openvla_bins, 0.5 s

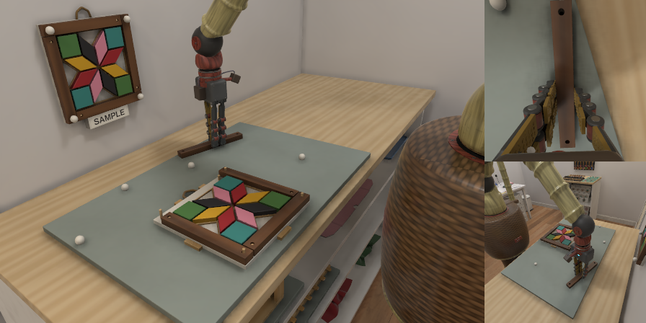R -82 -72 1080, 4 88 47, -58 -36 73, 24. Base. Camera 477, -4 -89 -46

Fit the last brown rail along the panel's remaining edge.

126 111 115 128 127 127 0 128 128 128
